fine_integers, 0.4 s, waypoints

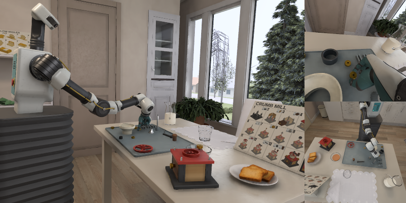R 643 -46 773, -20 24 -95, 76 65 0, 12, tips 15 26 125, 16 62 126, 7 43 74, -10 40 66, -21 39 60. Base. Camera -195 -1233 1143, 62 78 -12, 78 -62 3
64272,-4569,77277,-11947,-25896,-1953,1212,1539,2554,12467,1569,6197,12647,653,4335,7381,-978,4036,6622,-2113,3903,5958,0,0,0

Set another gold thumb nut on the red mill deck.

64293,-4540,77753,-11944,-25894,-1944,0,1638,4132,12030,1773,4776,12128,655,4344,7007,-976,4034,6198,-2021,3956,5568,-6,7,0
